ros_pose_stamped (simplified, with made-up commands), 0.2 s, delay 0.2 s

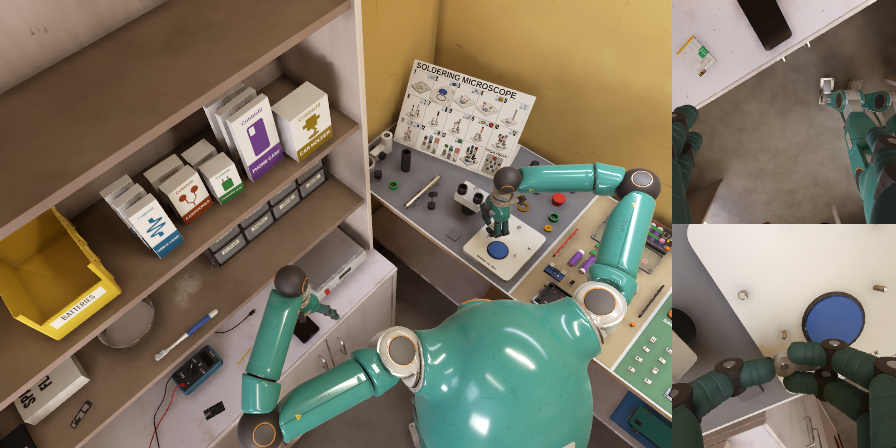R 450 -172 76, -1 2 -100, -99 -14 1, 6, tips 0 -14 129, 12 11 130, -12 7 130. L 223 421 205, 0 0 -100, 0 -100 0, 126, tips 0 75 145, 12 -74 147, -12 -74 147. Base. Camera -253 332 1350, 55 -3 -84, -19 -98 -9
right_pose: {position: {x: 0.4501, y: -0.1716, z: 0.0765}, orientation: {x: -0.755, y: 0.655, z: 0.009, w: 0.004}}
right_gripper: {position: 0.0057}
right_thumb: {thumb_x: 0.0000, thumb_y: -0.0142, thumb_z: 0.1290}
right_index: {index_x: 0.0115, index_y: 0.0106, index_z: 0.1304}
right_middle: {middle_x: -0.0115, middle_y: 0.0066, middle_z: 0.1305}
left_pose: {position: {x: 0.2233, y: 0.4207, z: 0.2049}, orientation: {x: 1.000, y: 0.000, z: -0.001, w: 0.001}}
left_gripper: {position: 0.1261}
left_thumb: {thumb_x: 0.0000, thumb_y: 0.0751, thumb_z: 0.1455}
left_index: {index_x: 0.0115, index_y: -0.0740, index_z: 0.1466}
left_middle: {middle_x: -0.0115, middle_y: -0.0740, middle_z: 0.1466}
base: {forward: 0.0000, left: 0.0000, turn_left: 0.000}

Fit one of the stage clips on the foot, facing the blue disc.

right_pose: {position: {x: 0.4500, y: -0.1715, z: 0.0482}, orientation: {x: -0.756, y: 0.654, z: 0.010, w: 0.005}}
right_gripper: {position: 0.0000}
right_thumb: {thumb_x: 0.0000, thumb_y: -0.0118, thumb_z: 0.1275}
right_index: {index_x: 0.0115, index_y: 0.0066, index_z: 0.1278}
right_middle: {middle_x: -0.0115, middle_y: 0.0049, middle_z: 0.1299}
left_pose: {position: {x: 0.2233, y: 0.4209, z: 0.2049}, orientation: {x: 1.000, y: 0.000, z: -0.001, w: 0.001}}
